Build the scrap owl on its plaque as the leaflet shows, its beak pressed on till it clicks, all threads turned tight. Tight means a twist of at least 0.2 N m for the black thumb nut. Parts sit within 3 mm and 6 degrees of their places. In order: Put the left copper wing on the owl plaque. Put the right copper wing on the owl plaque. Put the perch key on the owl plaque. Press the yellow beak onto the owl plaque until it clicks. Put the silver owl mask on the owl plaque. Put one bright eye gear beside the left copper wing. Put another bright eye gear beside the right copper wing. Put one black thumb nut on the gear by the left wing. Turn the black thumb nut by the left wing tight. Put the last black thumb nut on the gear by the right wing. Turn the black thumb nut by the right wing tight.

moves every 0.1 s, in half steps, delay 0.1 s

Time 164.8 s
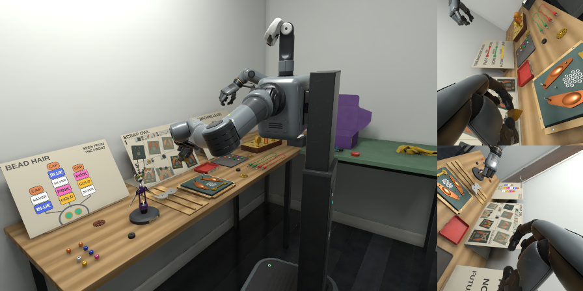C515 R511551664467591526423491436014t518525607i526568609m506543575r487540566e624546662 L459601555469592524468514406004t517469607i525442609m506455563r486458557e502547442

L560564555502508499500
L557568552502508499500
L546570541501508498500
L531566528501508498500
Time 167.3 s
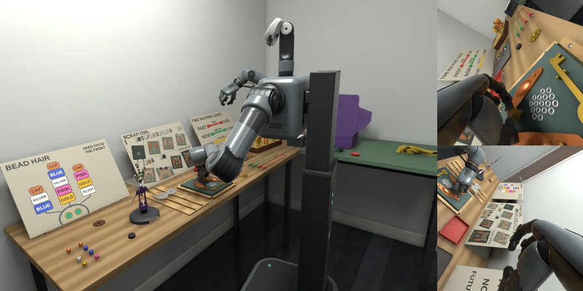C515 R511551664467591526423490436014t518525607i526568609m506543575r487540566e624546662 L478632570473592527458514410004t517469607i525442609m506455563r486458557e506571455

L499504498
L500506500
L500506500
L500504500
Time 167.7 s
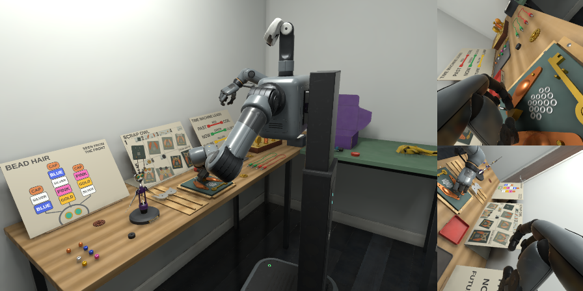C515 R511551664467591526423490436014t518525607i526568609m506543575r487540566e624546662 L477633570473593527458514410004t517469607i525442609m506455563r486458557e505571455

L500504500
L500506500
L500506500
L500504500
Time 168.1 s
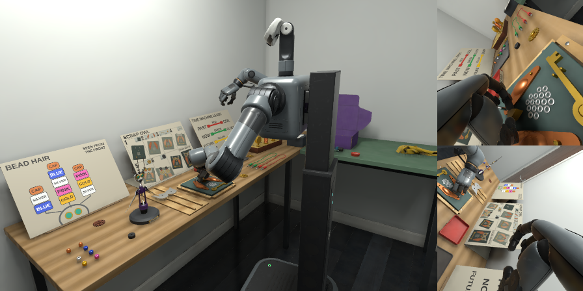C515 R511551664467591526423490436014t518525607i526568609m506543575r487540566e624546662 L477634570473593527458514410004t517469607i525442609m506455563r486458557e505572455

L500504500
L500506500
hold
L500500500
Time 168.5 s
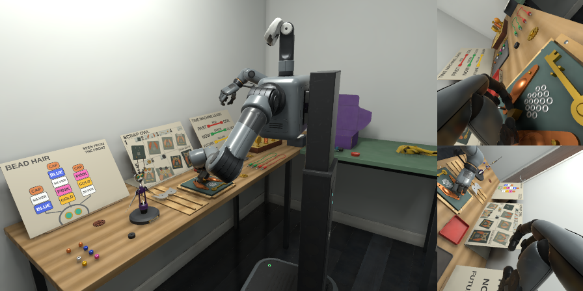C515 R511551664467590526423490436014t518525607i526568609m506543575r487540566e624546662 L477635570473593527458514410004t517469607i525442609m506455563r486458557e505572455

hold
hold
hold
hold
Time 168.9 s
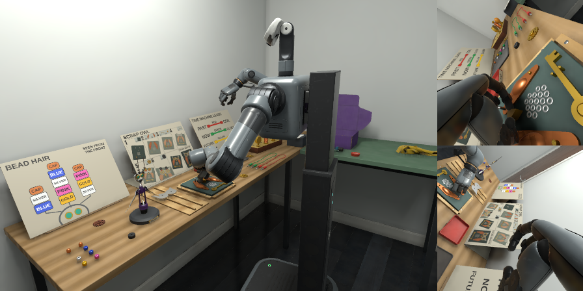C515 R511551664467591526423490436014t518525607i526568609m506543575r487540566e624546662 L477635570473593527458514410004t517469607i525442609m506455563r486458557e505572455

hold
Lt503489496i499512493m500500501
Lt504483492i499517488
Lt504482492
Lt504481491i499518487
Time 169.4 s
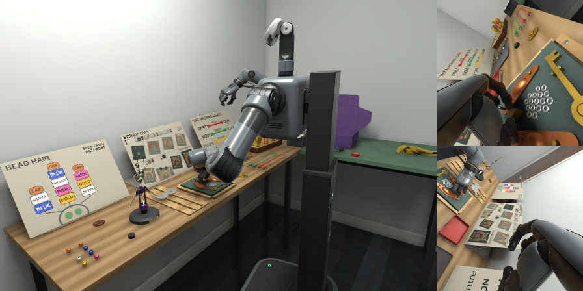C515 R511551664467591526423490436014t518525607i526568609m506543575r487540566e624546662 L477635570473593527458514410004t517469607i525442609m506455564r486458557e505572455

Lm500500499
L500504500
L500508500
L502510499
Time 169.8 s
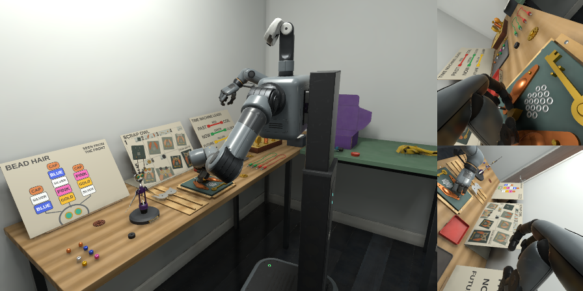C515 R511551664467591526423490436014t518525607i526568609m506543575r487540566e624546662 L477635570473593527458514410004t517469607i525442609m506455564r486458557e505572455

L501514498
L499516498
L499520498499500498500
L501522498
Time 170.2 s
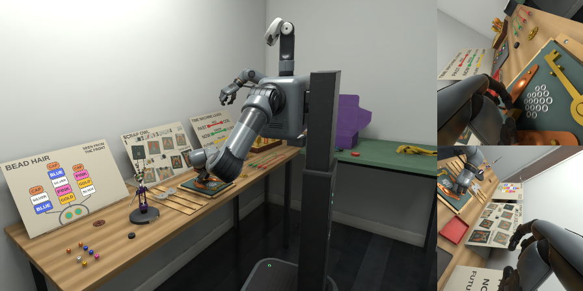C515 R511551663467590526423490436014t518525607i526568609m506543575r487540566e624546662 L477635570473592527458514410004t517469607i525442608m506455563r486458557e505572455

L501524498
L499528498t503481491i498518489
L498502501500500500500
L498500501499500498500
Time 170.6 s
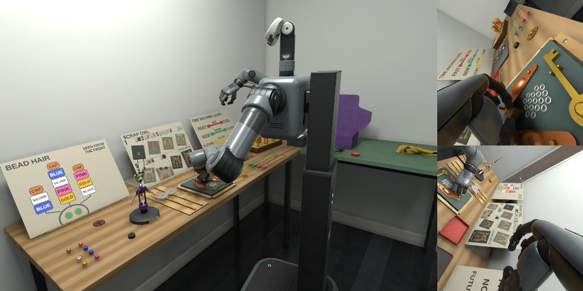C515 R512551663467590527424490436014t518525607i526568609m506543575r487540566e624546662 L477636570473592528458515410004t516469606i525442608m506455563r486458557e505572456

L498502501
hold
hold
hold
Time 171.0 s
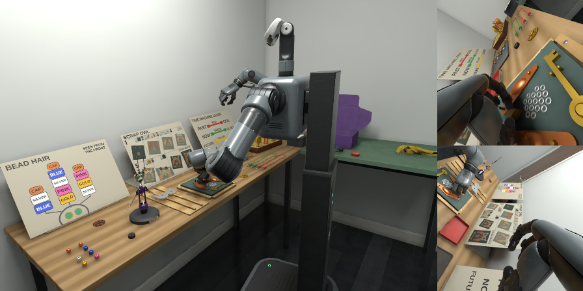C515 R511551663467591526423490436014t518525607i526568609m506543575r487540566e624546662 L478635570474593528458515410004t516469607i525443609m506455563r486458557e505572455

L500500500t504482492i499516490
L500498500498500501500t502492497i500508496
L500496500t500501500i500500499
L500496500i500499500
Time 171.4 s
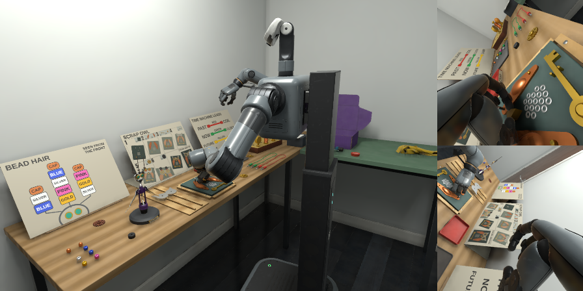C515 R511551664467591526423490436014t518525607i526568609m506543575r487540566e624546662 L478635570474593527458514410003t516469607i525443609m506455563r486458557e505572455

L500496500t500502500i500498500
Lt500502500i500498500
Lt500504500i500497499
hold
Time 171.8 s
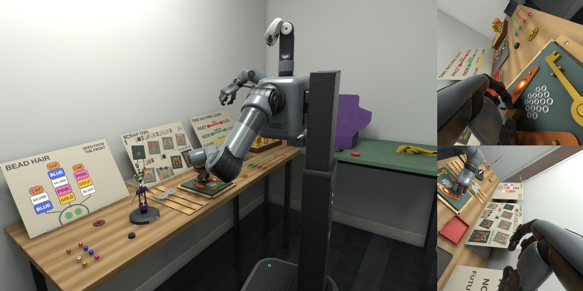C515 R511551664467591526423490436014t518525607i526568609m506543575r487540566e624546662 L478635570474593527458514410007t516471607i525440609m506455563r486458557e505572455

Lt501500500i501496500m500501505r500501504
Lt501498500m500502507r500501505
L500488500m500501508r500501505
L499464498t501499500m500500506r500501505
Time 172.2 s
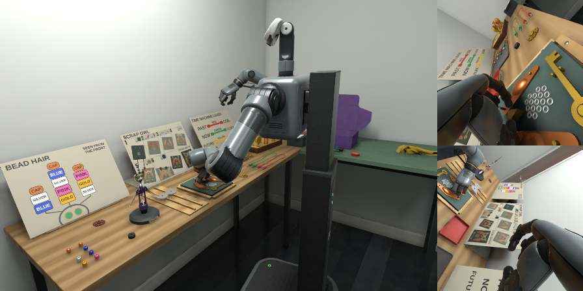C515 R511551664467591526423490436014t518525607i526568609m506543575r487540566e624546662 L478634570474593527458514410009t516472608i525436609m506457569r487459561e505571455

L492444494498488494500m500499505r500501505
L482432489493466483500
L465436475494446479500t500506501i500494500m500500502
L442450459501434481500t500511501i501489500r500500501
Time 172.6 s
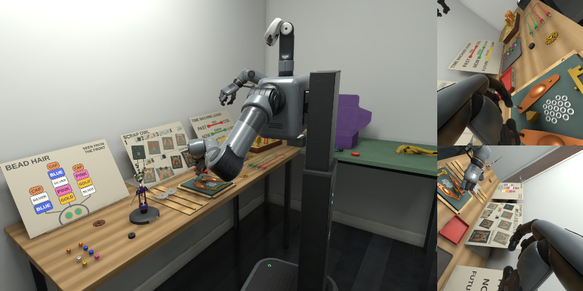C515 R511551664467591526423490436014t518525607i526568609m506543575r487540566e624546662 L475621568477595520476514404009t517472608i526436609m506456574r487460566e506570453

L425470445508430485500t500510501e565528487
L418488437513428488500t500506500
L416498436516426491500t500502499
L416502436514426492500
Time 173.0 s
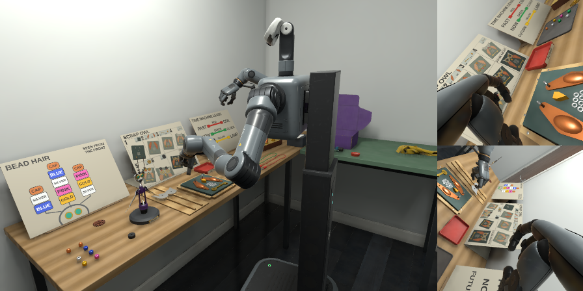C515 R511551663467591526424490436014t518525607i526568609m506543575r487540566e624546662 L458616555480597515530520407025t517482608i527425609m506456575r487460566e518575450

L418508437511428486500
L419518441504430480500
L432532454496436474500
L451544471489448470500
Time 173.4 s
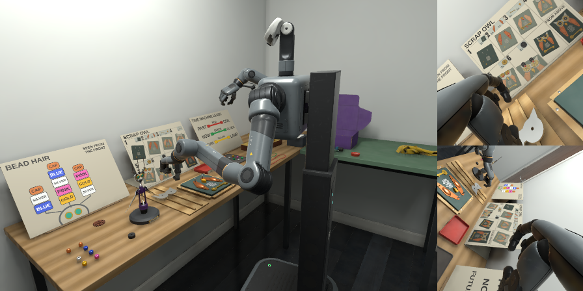C515 R511551664467591526423490436014t518525607i526568609m506543575r487540566e624546662 L441618542486598510576518437025t517482608i527425609m506456575r487460566e529586458

L471550486487464477500
L488550495491484490500
L500538500
L502518499
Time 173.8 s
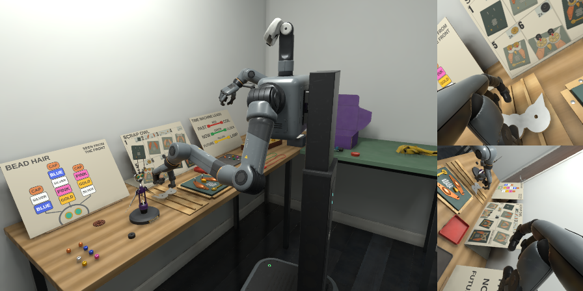C515 R511551664467591526423490436014t518525607i526568609m506543575r487540566e624546662 L436629538498600502589502455025t517482608i527425609m506456575r487460566e525591468

L500504500500500500500
hold
hold
hold
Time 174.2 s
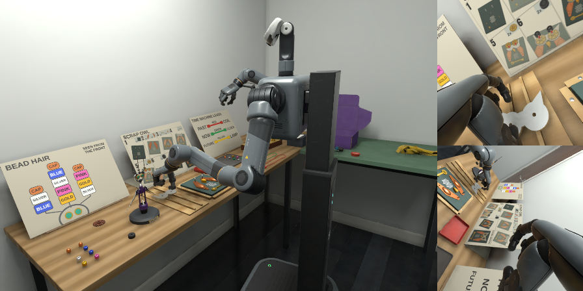C515 R511551664467591526423490436014t518525607i526568609m506543575r487540566e624546662 L436630538498600502589502455025t517482608i527425609m506456575r487460566e526591468

hold
L502500501
hold
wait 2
L500510500
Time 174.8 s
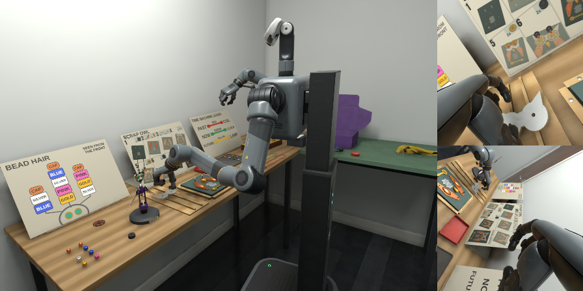C515 R511551664467591526423490436014t518525607i526568609m506543575r487540566e624546662 L437630539498600502589503455025t517482608i527425609m506456575r487460566e526591468

L500522500
L499530502
L499532502
L498528501
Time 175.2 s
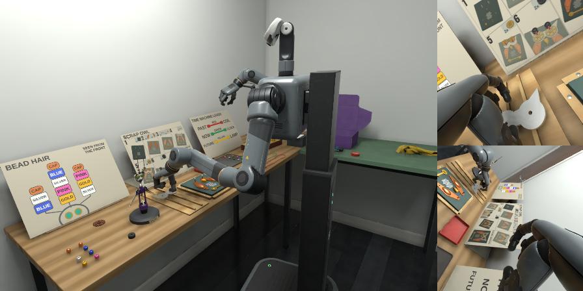C515 R511551664467591526423490436014t518525607i526568609m506543575r487540566e624546662 L437634539498600502589502455025t517482608i527425609m506456575r487460566e527592469

L500524500
L500516500
L500510500
hold
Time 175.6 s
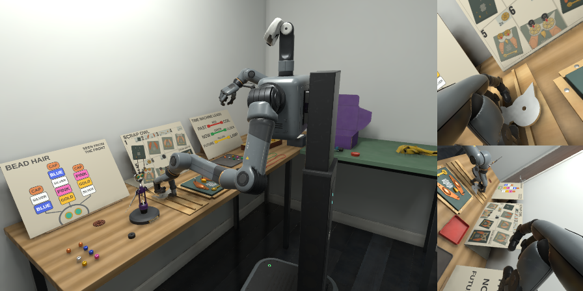C515 R511551664467591526423490436014t518525607i526568609m506543575r487540566e624546662 L436639539498600502589502455025t517482608i527425609m506456575r487460566e527592470

hold
Lt500497500i500503500
Lt500492500i499508500
Lt500488500i499512500
Li499511500
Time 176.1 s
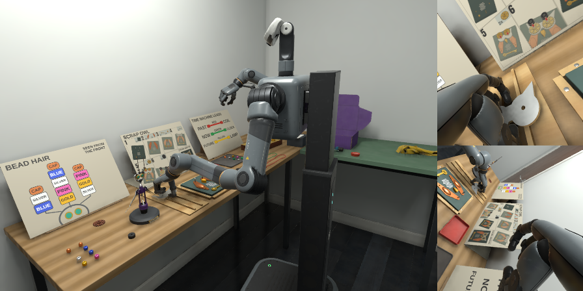C515 R511551664467591526423490436014t518525607i526568609m506543575r487540566e624546662 L436640539498600502589503455021t517480608i526428609m506456575r487460566e527592470

Lt500493500i499505500
Lt501504499i500502498
Lt501501498i500505496m500500497r500500498
L500502500t501497497i499508495r500500497
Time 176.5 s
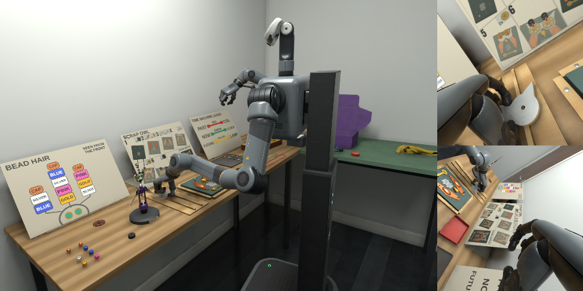C515 R511551664467591526423490436014t518525607i526568609m506543575r487540566e624546662 L436640539498600502589503455012t517474608i526434610m506456575r487460566e527592470

Lt501494498m500500497
Lt501491498i499508498m500500497r500500497
Li499509498m500500497r500500497
Lm500500497
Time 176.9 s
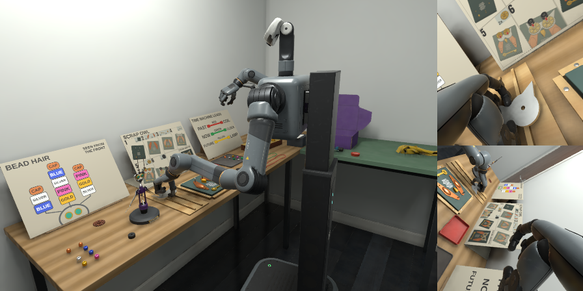C515 R511551664467591526423490436014t518525607i526568609m506543575r487540566e624546662 L436640539498600502589502455012t517474607i526436608m506456571r487460563e527592470

Li499510496m500500497r500500497
L500496500m500500497
L502478499
L502456499m500500497r500499498
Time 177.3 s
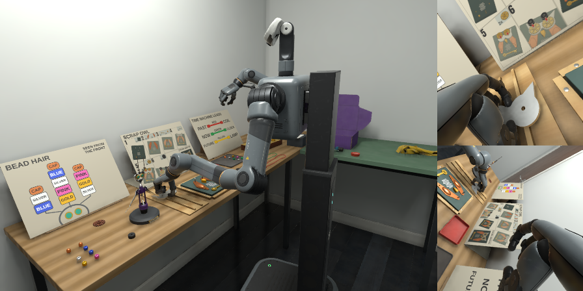C515 R511551664467591526423490436014t518525607i526568609m506543575r487540566e624546662 L436640539498600502589503455011t517474608i525436609m506456568r487460560e527592470

L508432506
L520416517498498501500
L541424540m500499498r500499498
L562446561
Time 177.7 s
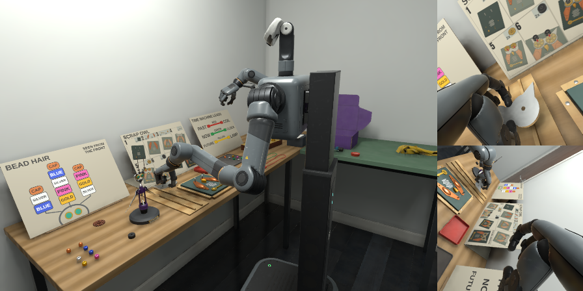C515 R511551663467591526423491436014t518525607i526568609m506543575r487540566e624546662 L438626541498600502589503455011t517474608i525436609m506456565r487459558e526592469

L575470574500498500500
L580488578
L581498580
L579506576
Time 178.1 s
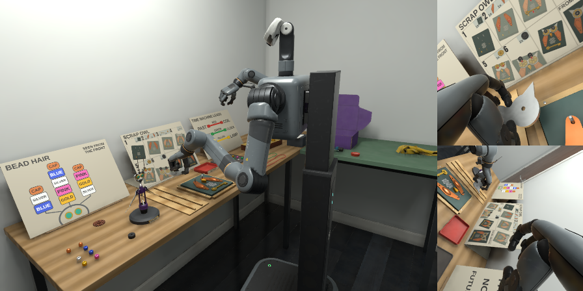C515 R511551664467591526423491436014t518525607i526568609m506543575r487540566e624546662 L454619556497600501590503456012t517474608i525436609m506455563r486458556e529595476

L570518566501498498500
L556528554e516508524
L533538534
L513540515
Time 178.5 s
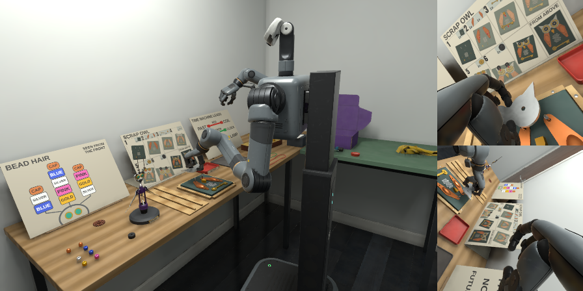C515 R511551664467591526423490436014t518525607i526568609m506543575r487540566e624546662 L469622571498600501590502458012t517474608i525436609m506455563r486458556e534598484

L503526503
hold
L499500498
hold
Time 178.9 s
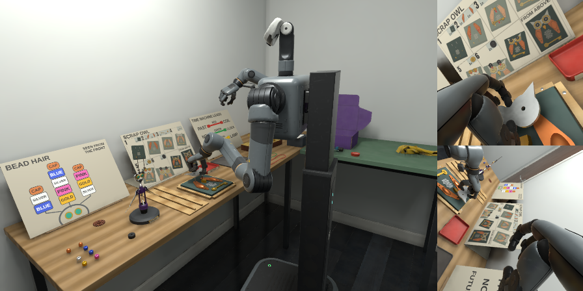C515 R511551664467591526423491436014t518525607i526568609m506543575r487540566e624546662 L471628573498600501590502457012t517474608i525436609m506455563r486458556e535598484

hold
hold
L502506499501500504500
L504512501504500505500
L503512503503500503500
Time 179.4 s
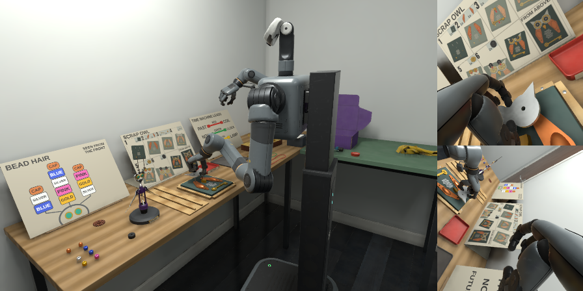C515 R511551664467591526423490436014t518525607i526568609m506543575r487540566e624546662 L471629573497600502590504457012t517474608i525436609m506455563r486458556e535598483

L501508502
L500504500
hold
hold
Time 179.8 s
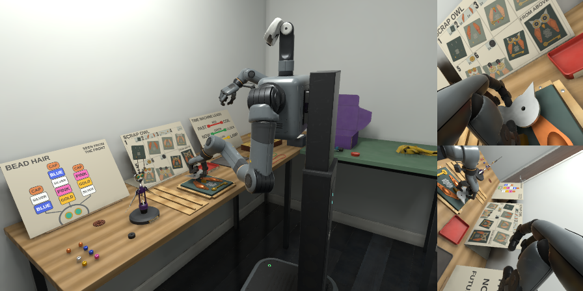C515 R511551664467591526423490436014t518525607i526568609m506543575r487540566e624546662 L471630573496600503590505457012t517474608i525436609m506455563r486458556e536598483

hold
L500500500
L500502500
L500502500
L502504499
L502506499
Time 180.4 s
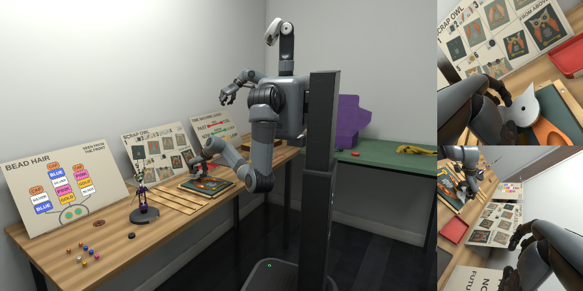C515 R511551664467591526423490436014t518525607i526568609m506543575r487540566e624546662 L471631573496600503590505457012t517474608i525436609m506455563r486458556e537598483

L500508500
L500510500
L500510500
L500510500
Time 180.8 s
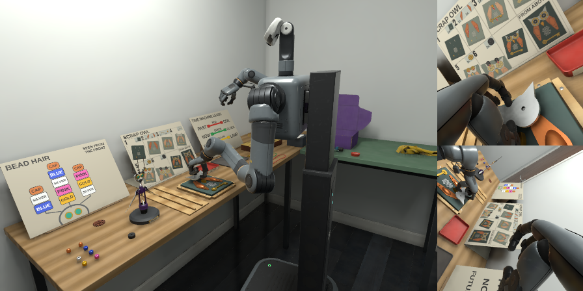C515 R511551664467591526423490436014t518525607i526568609m506543575r487540566e624546662 L471633573496600503590505457012t517474608i525436609m506455563r486458556e537598482

L500510500
L500510500
L500500500
hold
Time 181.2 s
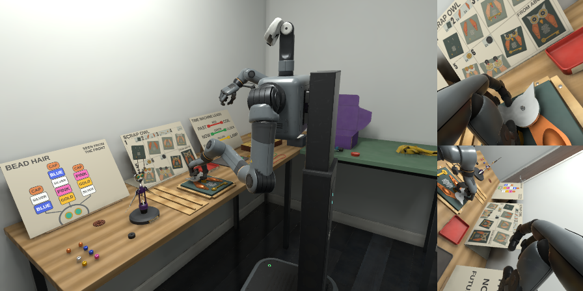C515 R511551664467590526423490436014t518525607i526568609m506543575r487540566e624546662 L472634573496600503590505457011t516473607i525436609m506455563r486458556e537598482

hold
hold
hold
hold
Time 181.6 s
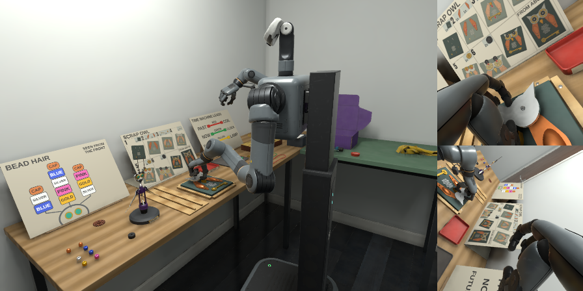C515 R511551664467591526423490436014t518525607i526568609m506543575r487540566e624546662 L471634573496600503590505457011t516473608i525436609m506455563r486458556e537598482

Lt501495498i499507497
Lt501499499i500502499
Lt500501500i500499500
Lt500502500i500499500
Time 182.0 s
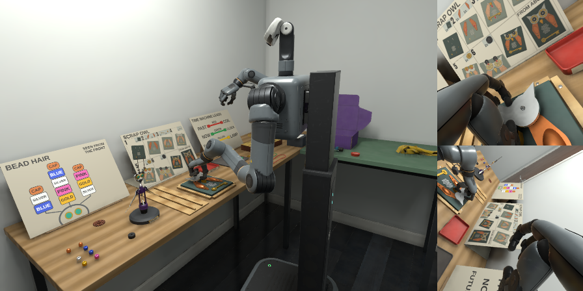C515 R511551664467591526423490436014t518525607i526568609m506543575r487540566e624546662 L472634573496600503590505457012t516473607i526435610m506455563r486458556e537598482

Lt500503500i500499500
Lt500503500i500498499
Lt500506500i500494499m500501502r500501502
Lt501507501m500500506r500501505
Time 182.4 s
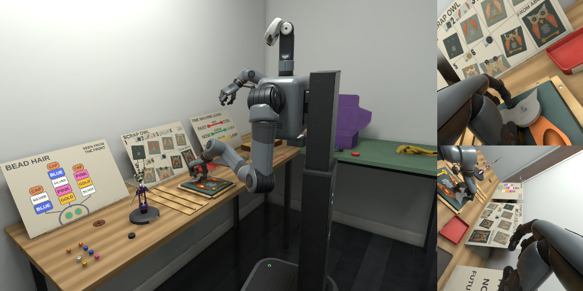C515 R511551664467591526423490436014t518525607i526568609m506543575r487540566e624546662 L471634573496600503590505457016t516476607i526433609m506455563r486458556e537598482

Li500496500m500500507r500500506
Lt501505501i500499500m500500506r500501506
Lt501504501m500500505r500501505
Lm500501505r500501504
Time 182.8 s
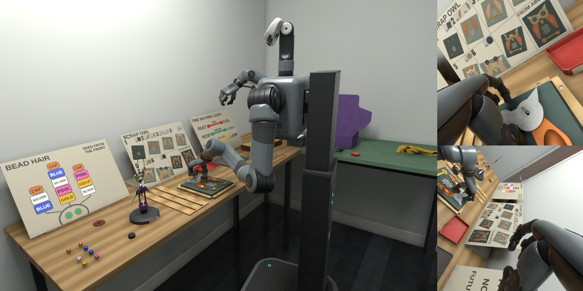C515 R511551664467591526423490436014t518525607i526568609m506543575r487540566e624546662 L471634573496600503590505457022t517480607i526428609m506456571r487459563e537598482

Lt501504501
hold
Lt501504501r500500501
L504496499
L504476501
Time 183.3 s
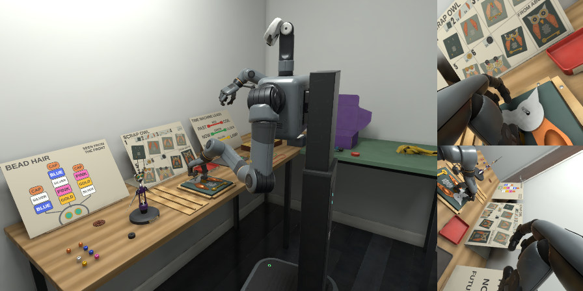C515 R511551664467591526423490436014t518525607i526568609m506543575r487540566e624546662 L471634573496600503590505457022t517480607i526428609m506457575r487460566e537598482

L511456509500502500500t501501501
L529448533500508500500t500496500
L551454558498514501500t499501500i500495500
L567468578498518501500i500494500
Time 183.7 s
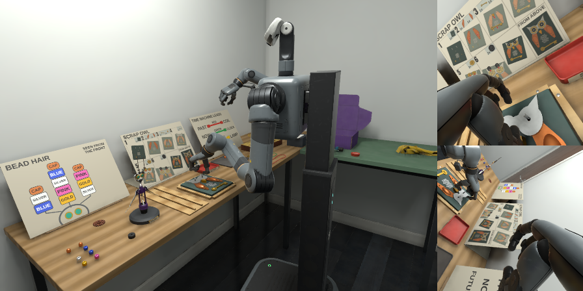C515 R511551663467591526423490436014t518525607i526568609m506543575r487540566e624546662 L475626576496600503589505455024t518483608i526428609m506457575r487460567e536598485

L580484584498522499500e471502542
L589494580498524499500e464500534
L597500565499522498500e475500526
L608502540499522496500e497500511
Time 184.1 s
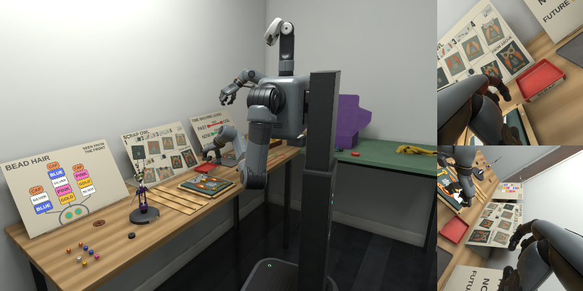C515 R511551664467591526423490436014t518525607i526568609m506543575r487540566e624546662 L492621594496600502581504441028t517484608i527422609m506457575r487460567e532599494

L617504515499522496500e517502495
L619508493499522498500
L613518478499520498500
L591536477499512498500
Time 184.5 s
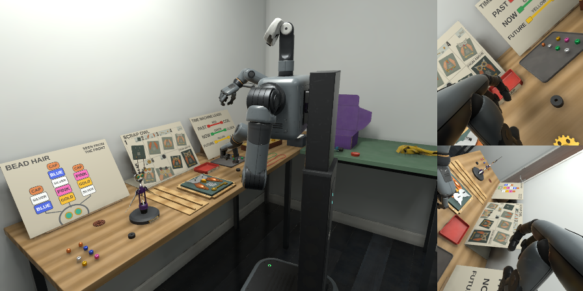C515 R511551664467591526423490436014t518525607i526568609m506543575r487540566e624546662 L517622598498600501570503429029t517484608i527422609m506457575r487460567e534600494

L564550483
L533554492501502498500
L510548499
L502528499
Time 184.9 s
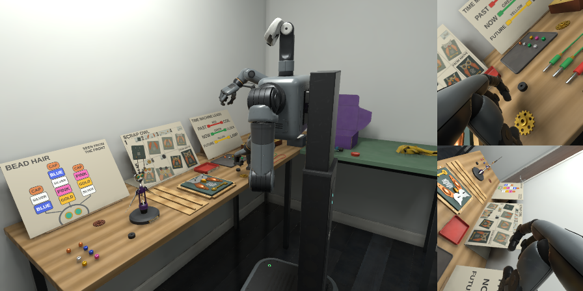C515 R511551664467591526423490436014t518525607i526568609m506543575r487540566e624546662 L532632594498600502566502425029t517484608i527422609m506457575r487460567e540599487

hold
hold
hold
L498502501
